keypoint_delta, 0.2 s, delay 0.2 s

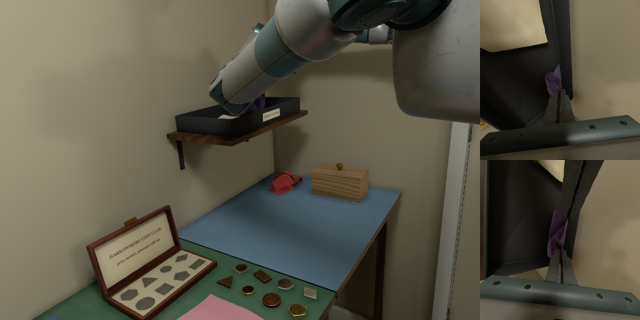R 81 142 1391, -56 76 32, -62 -65 45, 4. L 21 140 1314, -20 68 70, -62 -65 45, 4. Base. Camera 589, -2 30 95, 100 8 0

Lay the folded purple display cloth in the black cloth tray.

R525523483510508490514517487 L526523483508512494516514488 B500500500
